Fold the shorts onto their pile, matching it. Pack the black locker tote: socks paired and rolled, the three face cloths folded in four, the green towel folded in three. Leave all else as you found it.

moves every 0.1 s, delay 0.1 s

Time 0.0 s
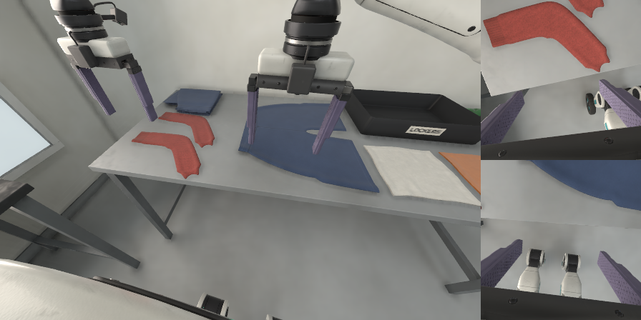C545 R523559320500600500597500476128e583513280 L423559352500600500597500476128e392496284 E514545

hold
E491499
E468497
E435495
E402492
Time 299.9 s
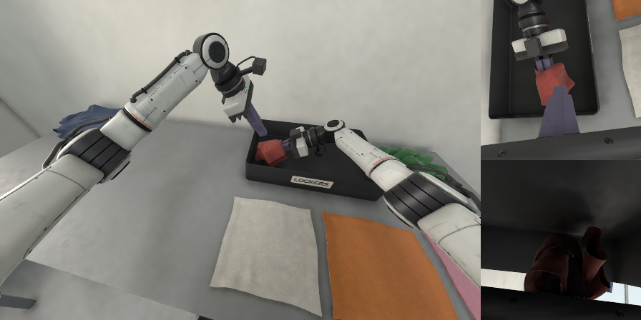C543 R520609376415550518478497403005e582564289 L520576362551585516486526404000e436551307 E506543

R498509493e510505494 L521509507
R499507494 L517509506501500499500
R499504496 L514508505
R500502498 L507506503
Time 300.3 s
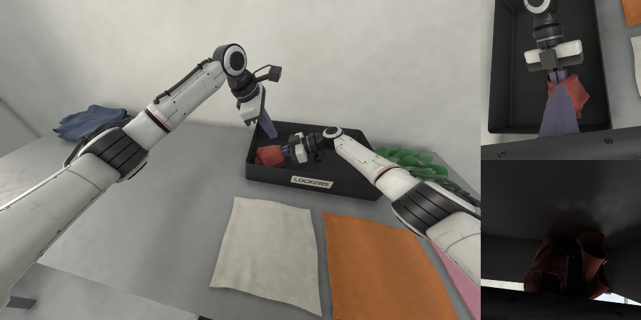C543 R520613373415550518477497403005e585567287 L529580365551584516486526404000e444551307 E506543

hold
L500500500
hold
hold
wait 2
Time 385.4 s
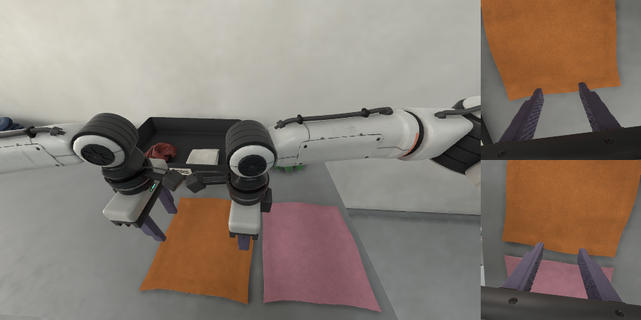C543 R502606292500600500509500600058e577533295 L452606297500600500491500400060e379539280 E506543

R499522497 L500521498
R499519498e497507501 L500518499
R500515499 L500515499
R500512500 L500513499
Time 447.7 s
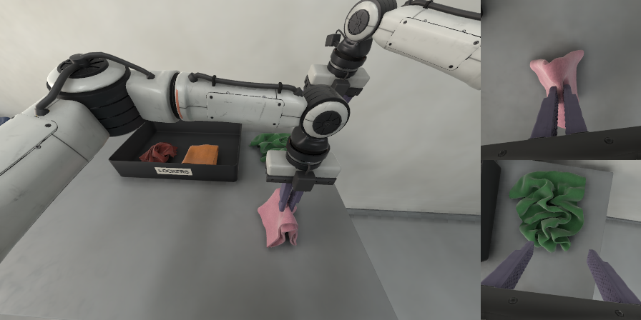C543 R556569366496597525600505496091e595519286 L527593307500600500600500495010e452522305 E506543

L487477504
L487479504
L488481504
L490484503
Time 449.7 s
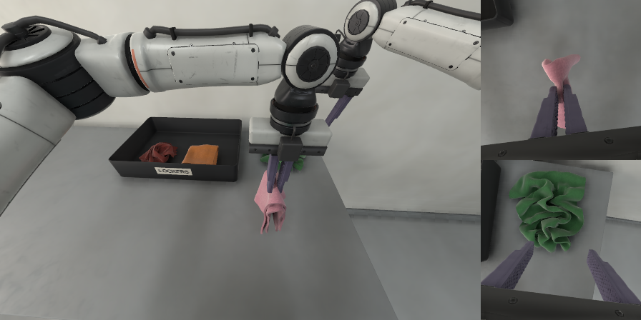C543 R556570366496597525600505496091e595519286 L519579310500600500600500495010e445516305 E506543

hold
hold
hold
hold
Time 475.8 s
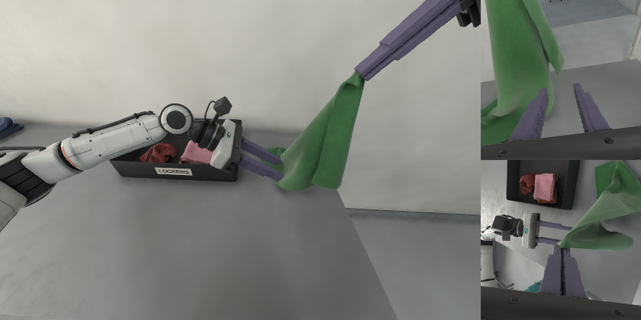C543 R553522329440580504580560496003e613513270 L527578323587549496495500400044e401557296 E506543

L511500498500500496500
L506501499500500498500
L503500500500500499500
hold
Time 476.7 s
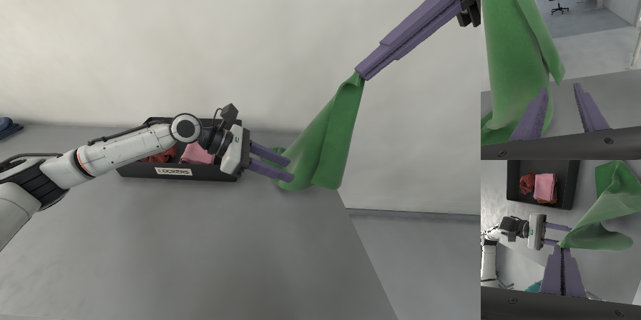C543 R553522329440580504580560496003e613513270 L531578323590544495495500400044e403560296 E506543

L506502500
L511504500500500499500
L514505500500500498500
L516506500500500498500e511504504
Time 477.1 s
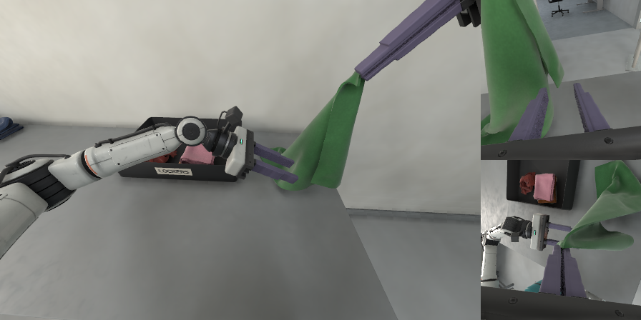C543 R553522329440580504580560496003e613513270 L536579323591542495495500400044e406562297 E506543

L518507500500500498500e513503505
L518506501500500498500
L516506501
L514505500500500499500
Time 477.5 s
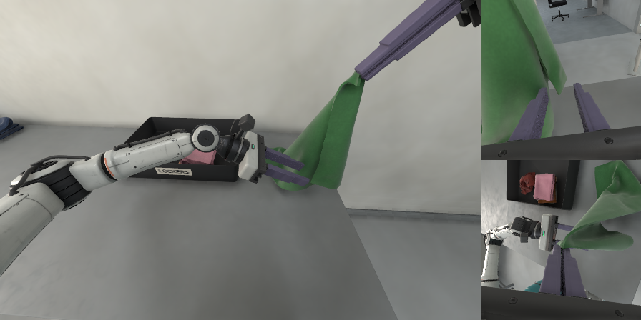C543 R553522329440580504580560496003e613513270 L542582323592540495494500400044e411563298 E506543

L513505499
L514505499500499499500
L514505500500499498500
L514505500
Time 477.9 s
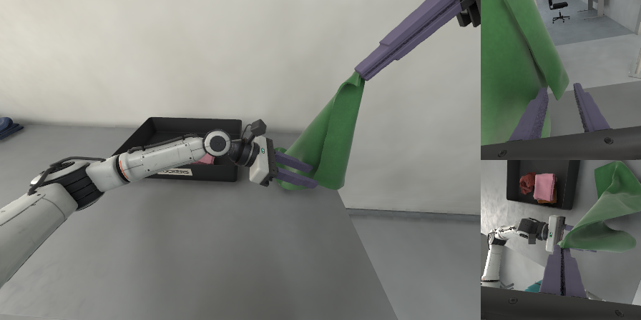C543 R553522329440580504580560496003e613513270 L549584323592538495495500400044e417566300 E506543

L514504499
L513504499
L512504499500500499500
L510504500
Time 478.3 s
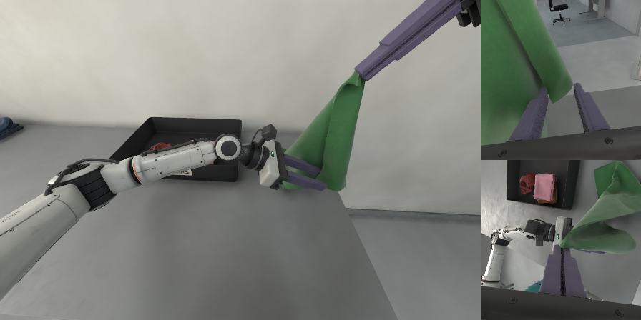C543 R553522329440580504580560496003e613513270 L555586323593537495495500400044e422568301 E506543

L508502500
L505502500
L503501500
L502501500
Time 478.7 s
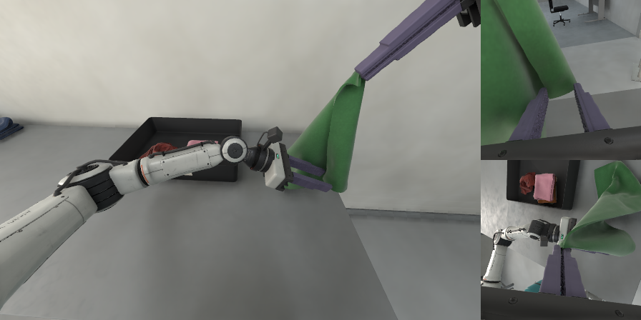C543 R553522329440580504580560496003e613513270 L558587323593537495495500400044e425568301 E506543

hold
hold
hold
hold
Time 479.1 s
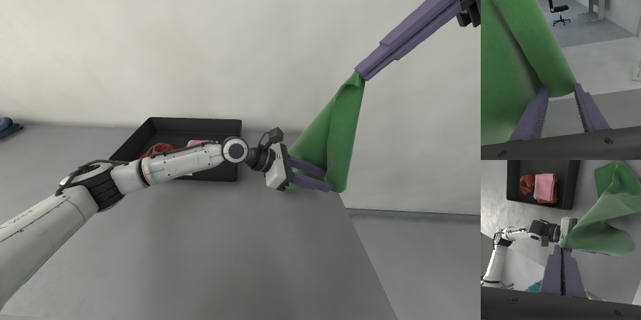C543 R553522329440580504580560496003e613513270 L558587323593537495495500400044e425568301 E506543

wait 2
L496500500
L492499499e491498499
L487498499e487498498
L482498499500500500503e483499496
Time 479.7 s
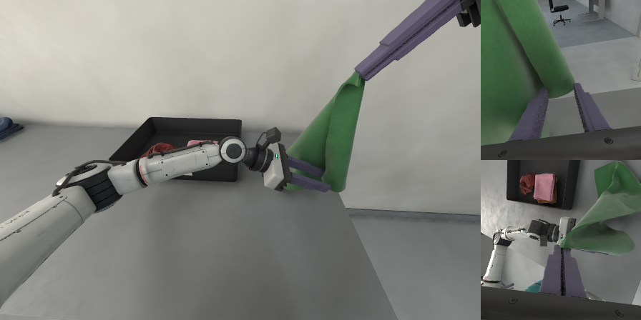C543 R553522329440580504580560496003e613513270 L557587322593537495495500400044e423568301 E506543

R500500499 L479498498e481499495
R500500497 L479498498500501500504e481500494
R500500495 L481499498e483501494
R500500494 L484499497500500500505e485501494
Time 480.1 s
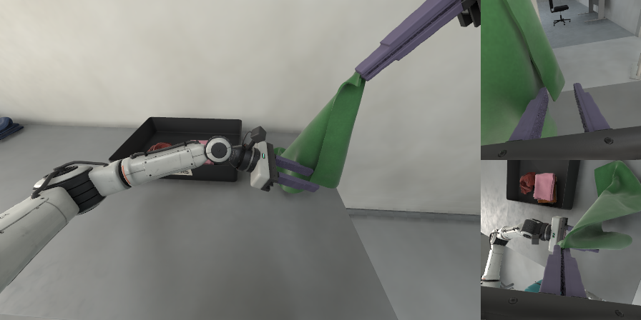C543 R553522328440580504580560496003e614513269 L547586322593537495495500400048e413567298 E506543

R499499493 L488500495e487501494
R499499491 L490501494e489500495
R500500489 L490501493e489500495
R500500489 L490502491499500500503e489500495
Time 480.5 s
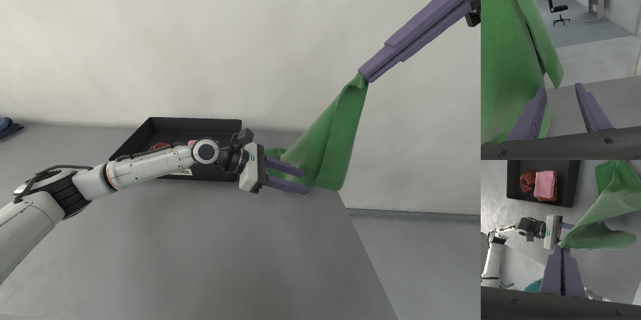C543 R553522325440580504580560496003e615514268 L542586320593537496495500400049e409568296 E506543

R499500488 L491502490e489501494
R499500488 L492503488e490501494
R499500487 L492502488e490500494
R499500487 L493503489e491500495
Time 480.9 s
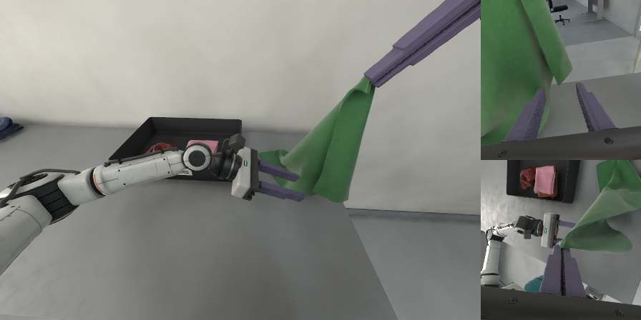C543 R552522319440580504580560496003e619515264 L537587315593537495495500400052e403568293 E506543

R499499488 L494502491e492500496
R500499489 L495502492e493500496
R500500490 L497502494e496500497
R500500490 L498502496e497500498
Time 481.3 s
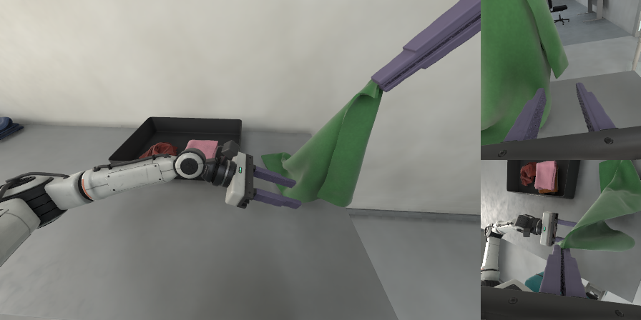C543 R552522314440580504580560496003e621516261 L535588311593537496495500400052e401568291 E506543

R500500492 L499501498e498500499
R499499494 Le499500500
R499499495
R500500497
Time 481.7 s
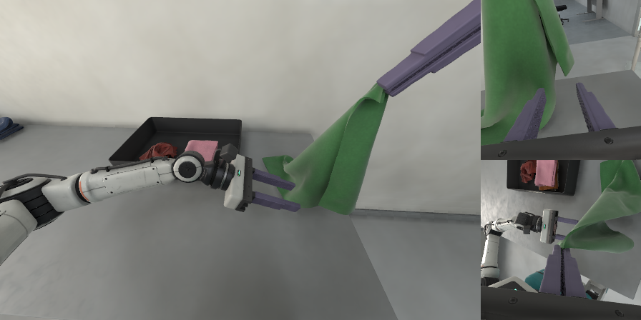C543 R552522311440580504580560496003e622516260 L534588310593537495495500400052e400568291 E506543

hold
hold
R500500500
hold
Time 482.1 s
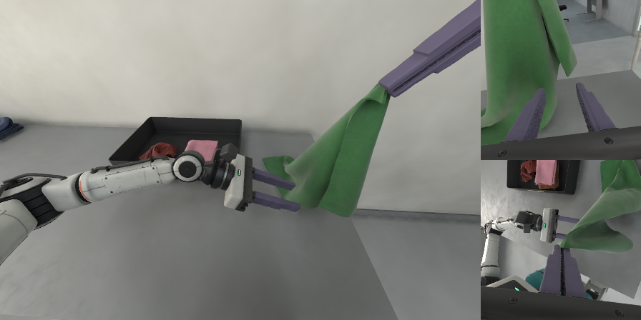C543 R552522310440580504580560496003e623516259 L534588310593537495495500400052e400567291 E506543

hold
hold
hold
hold
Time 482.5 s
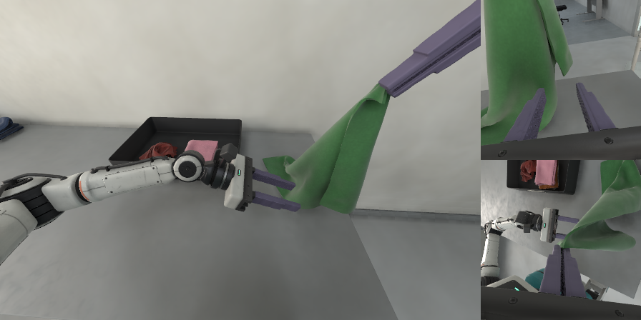C543 R552522310440580504580560496003e623516259 L534588310593537495495500400052e400567291 E506543

hold
hold
hold
hold
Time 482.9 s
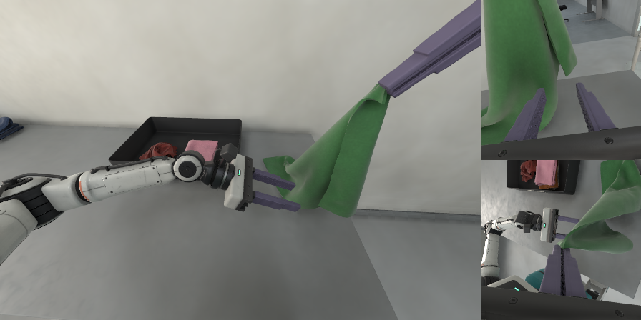C543 R552522310440580504580560496003e623516259 L534588310593537495495500400052e400567291 E506543

hold
hold
hold
hold
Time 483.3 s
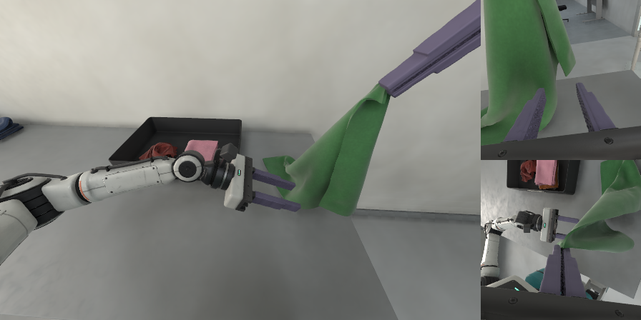C543 R552522310440580504580560496003e623516259 L534588310593537495495500400052e400567291 E506543

hold
hold
hold
hold
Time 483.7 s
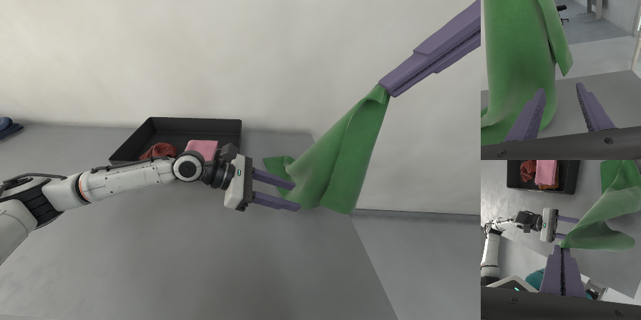C543 R552522310440580504580560496003e623516259 L534588310593537495495500400052e400567291 E506543

hold
hold
hold
hold
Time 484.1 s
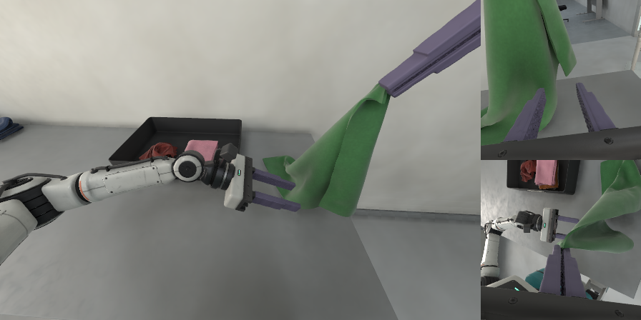C543 R552522310440580504580560496003e623516259 L534588310593537495495500400052e400567291 E506543

hold
L501501498
L502503495
L504506491
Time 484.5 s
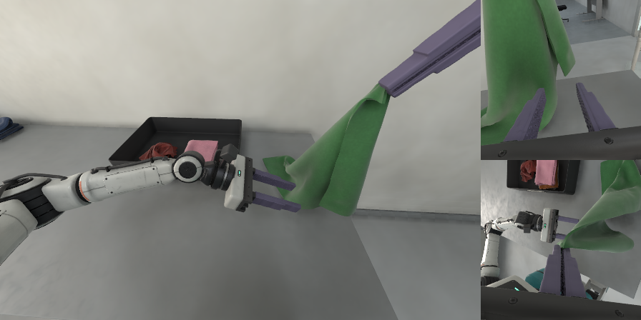C543 R552522310440580504580560496003e623516259 L535589309593537495495500400052e400568291 E506543

L505508489
L507509489
L508509489500500499497
L509508490
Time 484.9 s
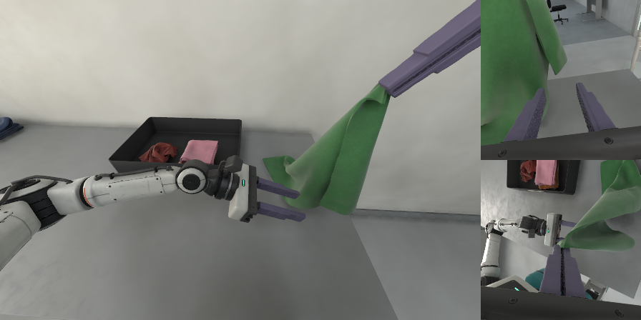C543 R552522310440580504580560496003e623516259 L538593304593536495495500400052e402570291 E506543

L510507493500500500497
L511505497500500501497
L513503499
L515502499e514500507
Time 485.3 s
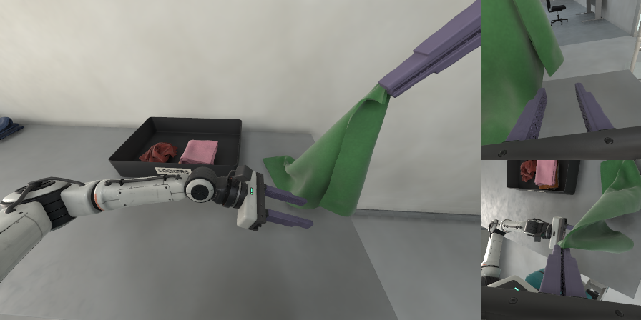C543 R552522310440580504580560496003e623516259 L543595302593537495495500400049e406571293 E506543

L517502499e515501507
L518502500e517503506
L518502499e517504505
L517502499
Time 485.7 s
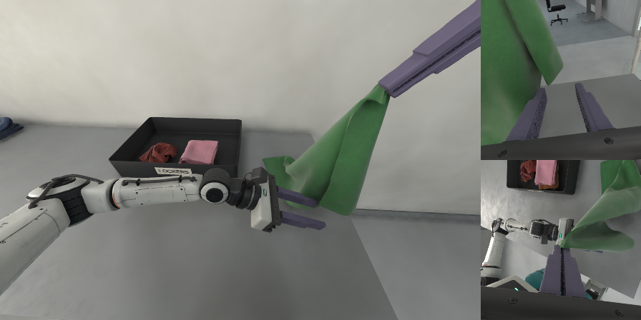C543 R552522310440580504580560496003e623516259 L551596302593537495495500400049e414572296 E506543

L515502499
L511501499
L508500500
L505499500
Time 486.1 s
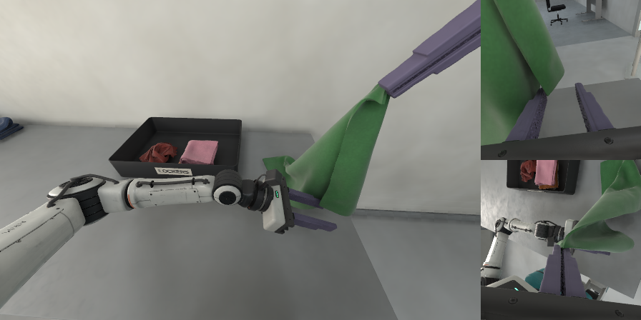C543 R552522310440580504580560496003e623516259 L556597302593537495495500400049e419574297 E506543

L502497500
L501494500
L501492499
L501491499
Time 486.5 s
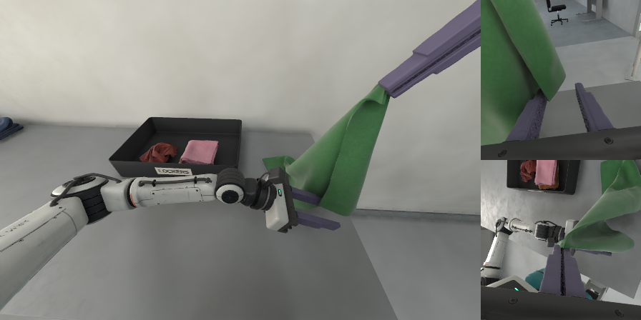C543 R552522310440580504580560496003e623516259 L557594301593537495495500400049e420573297 E506543

L501490499
L501490499
L500492499
L500494500
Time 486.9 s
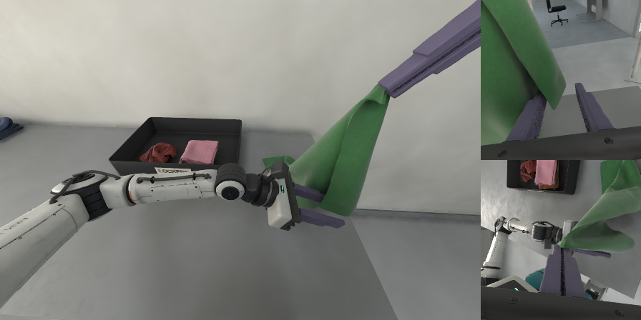C543 R552522310440580504580560496003e623516259 L557590301593537495495500400049e420572298 E506543

L500496500
hold
L500499500
hold
hold
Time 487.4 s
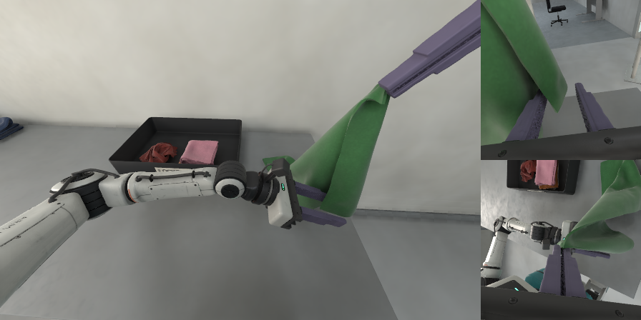C543 R552522310440580504580560496003e623516259 L557589301593537495495500400049e420571298 E506543

L500500501500500500491
L500500501500500500481
L500500501
L500500501500500500471
L500500502
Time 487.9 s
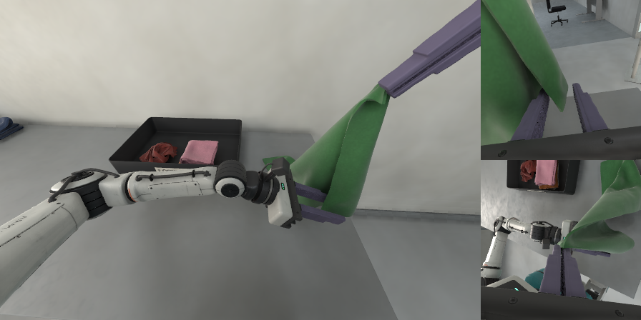C543 R552522310440580504580560496003e623516259 L557589301593537495495500400021e420571299 E506543

L500500502500500500490
L501500502500500500490
L501500502500500500495
L500500501500500500495
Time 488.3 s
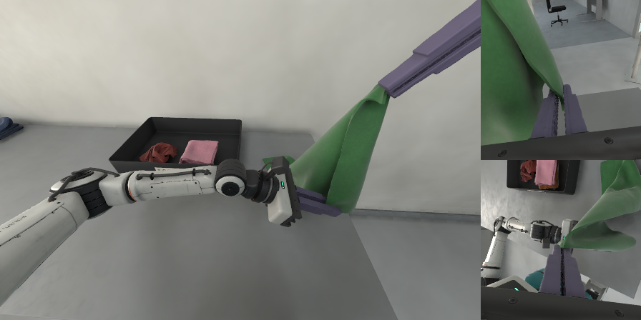C543 R552522310440580504580560496003e623516259 L558589302593537495495500400010e421571299 E506543

L499500501500500500495
hold
L500500500
hold
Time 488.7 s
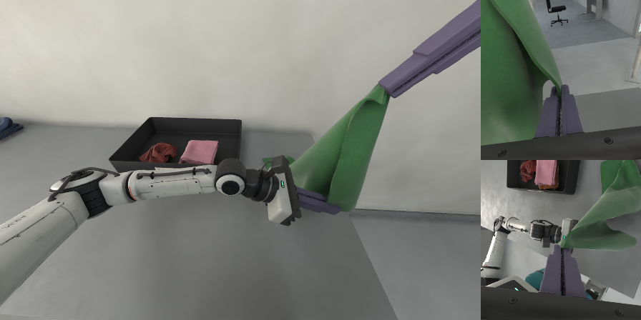C543 R552522310440580504580560496003e623516259 L557589303593537495495500400004e420571299 E506543

hold
hold
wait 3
R501500500 L499500500501500501500
R503500500 L497500501
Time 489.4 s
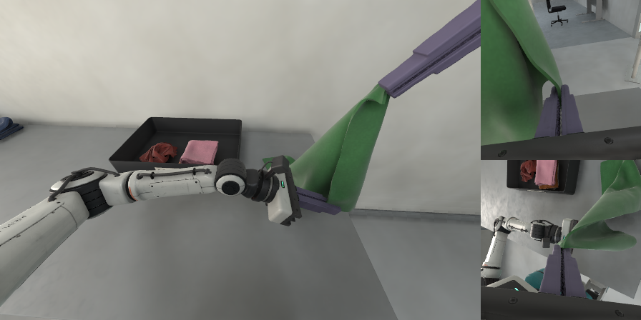C543 R552522310440580504580560496003e623516259 L557589302593537495495500400004e420570299 E506543

R504499501 L496499502501500502500
R504499501501500500500 L495499502500500503500
R504500501 L494498502500500503500
R505500501501501500500 L492498502501500503500
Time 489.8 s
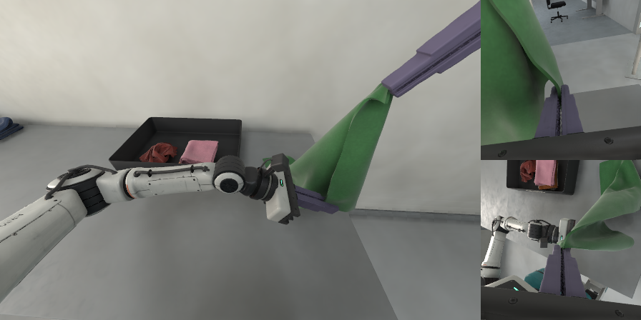C543 R554522311440580504580560496003e623517258 L555589303591540496495500400004e419568299 E506543

R506500502502501500500 L491498502501500504500
R506499502 L490498503501499505500
R506500502501500500500 L489497504502499506500
R507500503501500500500 L487496504502499506500
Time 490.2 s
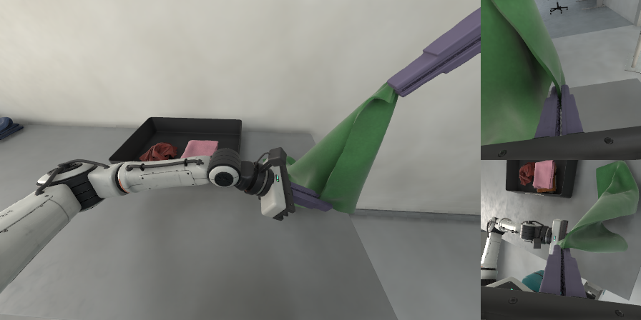C543 R556522312441580506580560497003e624517258 L551588304589546497496502400004e417564300 E506543

R507500503502500500500 L486495504502499506500
R507500502502501500500 L485494504502499506500
R506499502502501500500 L484493504503499507500
R505499503e501497496 L483492504503499507500e493479503
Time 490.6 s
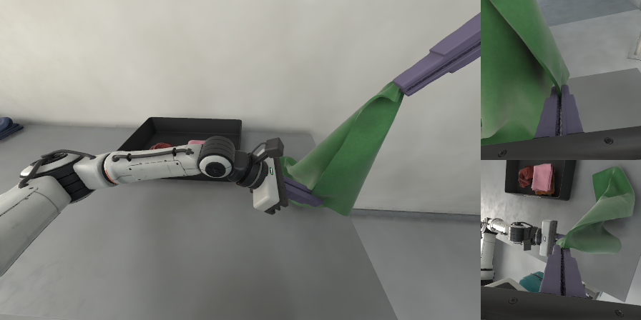C543 R559522313441580509580560497003e625518256 L545585306584554500497505400004e414558301 E506543

R505500503501500499500e501498496 L482491505503498507500
R505500503502500499500 L481490505504498508500
R505500503502501500500 L481489506504498508500
R505499504502501500500 L481487507504498508500
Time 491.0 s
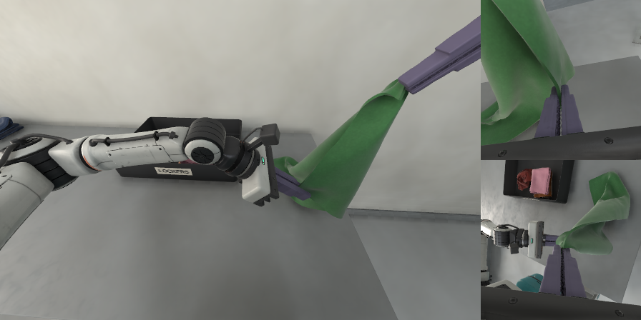C543 R561522314442581510581559499003e625517256 L537581308578562505499509400004e411551302 E506543

R505499505503501499500 L481486507505498508500
R505499505503501499500 L481484508505498509500
R505499506503501500500 L482483509505497509500
R505499507503501500500 L483482510505497508500
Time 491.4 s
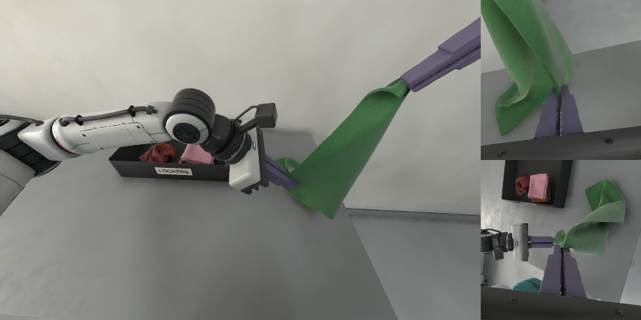C543 R563522316443581514581558499003e625517255 L529575311569571512501516401004e409542302 E506543

R505499507503501499500 L484481510505497508500
R505499507504501499500 L484480511506497509500
R506499507504501499500 L485479511506497509500
R506500507504501499500 L487478511506497508500
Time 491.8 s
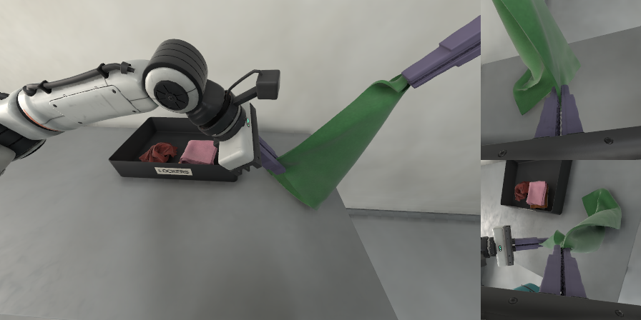C543 R566521319444580519582557501003e626517255 L521567316559578521503524403004e409532302 E506543

R505499508504501499500 L487477511507497508500
R505499509504501499500 L488477512507497508500
R505498509504502499500 L489477512507497508500
R506499508504502499500 L491476512507497508500
